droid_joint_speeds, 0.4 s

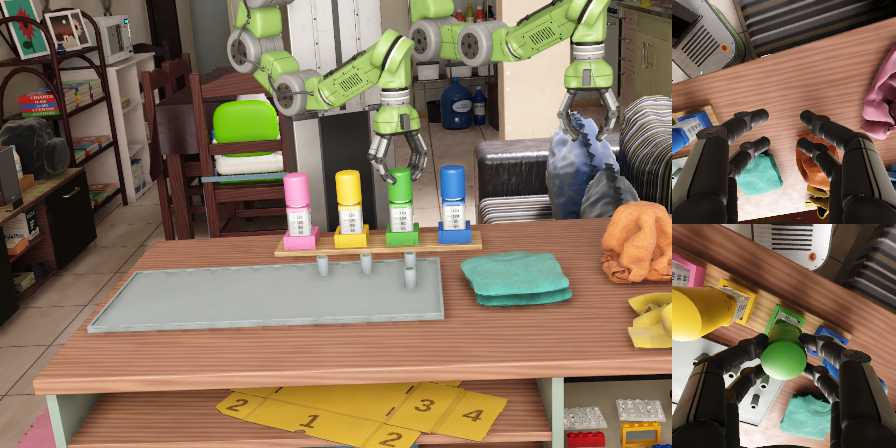R joints -27 -25 70 70 116 153 50, 409 -33 156, 0 0 -100, -5 100 0, 31, tips 19 -24 145, 18 23 145, -18 23 146, -18 -23 146. L joints 16 3 73 36 60 -148 -85, 539 331 217, -1 0 -100, 62 79 0, 34, tips 18 25 146, 18 -25 146, -18 -24 146, -18 24 146. Torso joints 754. Base. Camera 2003 -631 594, -92 26 -30, 30 95 -8

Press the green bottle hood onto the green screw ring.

[0.00, 0.00, -0.02, 0.00, 0.06, -0.07, 0.04, 0.73, 0.003, -0.065, 0.024, 0.000, 0.091, 0.043, 0.000, 0.096, 0.045, 0.000, -0.097, 0.045, 0.00, 0.01, -0.04, 0.03, 0.00, 0.01, 0.00, 0.73, 0.000, 0.000, 0.000, 0.000, 0.000, 0.000, 0.000, 0.000, 0.000, 0.000, 0.000, 0.000, 0.007, 0.000, 0.000, 0.000]
